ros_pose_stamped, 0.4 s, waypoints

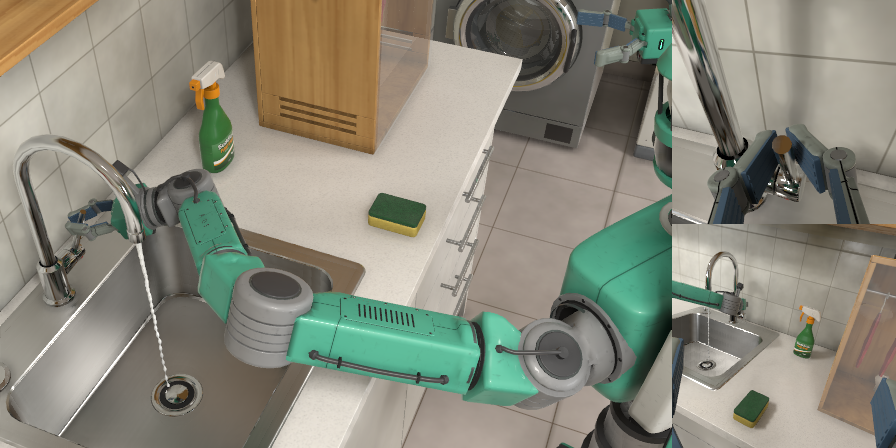R 377 -86 1282, 54 84 -7, 84 -55 -4, 116. L 674 704 1035, 56 78 -29, 83 -54 16, 7. Base. Camera -426 902 1983, 62 -40 -68, -54 -84 0
right_pose: {position: {x: 0.3771, y: -0.0856, z: 1.2824}, orientation: {x: -0.650, y: -0.337, z: -0.592, w: 0.337}}
right_gripper: {position: 0.1160}
left_pose: {position: {x: 0.6736, y: 0.7044, z: 1.0350}, orientation: {x: -0.683, y: -0.424, z: -0.550, w: 0.227}}
left_gripper: {position: 0.0075}
base: {forward: 0.0000, left: 0.0000, turn_left: 0.000}

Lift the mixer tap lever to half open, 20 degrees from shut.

right_pose: {position: {x: 0.3770, y: -0.0860, z: 1.2825}, orientation: {x: -0.650, y: -0.337, z: -0.592, w: 0.337}}
left_pose: {position: {x: 0.6710, y: 0.7030, z: 1.0336}, orientation: {x: -0.683, y: -0.426, z: -0.548, w: 0.228}}
left_gripper: {position: 0.0008}
base: {forward: -0.0001, left: 0.0000, turn_left: 0.000}
